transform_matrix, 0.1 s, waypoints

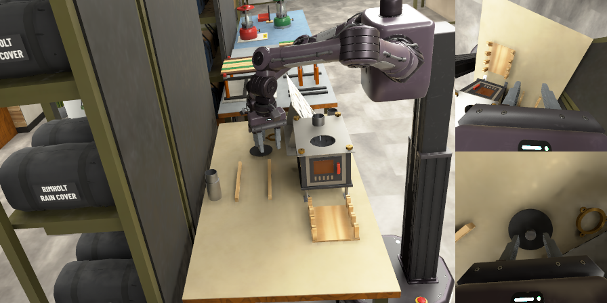R 561 -367 60, 0 0 -100, -50 -87 0, 50. L 490 301 394, 0 0 -100, 97 26 0, 44. Base. Camera 444 1515 1061, 13 -87 -48, -99 -7 -14
right matrix: 0.867 -0.498 0.001 0.561 -0.498 -0.867 -0.002 -0.367 0.002 0.002 -1.000 0.060; gripper: 0.050
left matrix: -0.260 0.965 -0.005 0.490 0.965 0.260 -0.001 0.301 0.000 -0.005 -1.000 0.394; gripper: 0.044
base: 0.000 0.000 0.000

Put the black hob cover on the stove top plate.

right matrix: 0.867 -0.498 0.000 0.562 -0.498 -0.867 -0.002 -0.366 0.001 0.002 -1.000 0.047
left matrix: -0.251 0.968 -0.001 0.490 0.968 0.251 0.003 0.301 0.003 0.000 -1.000 0.395
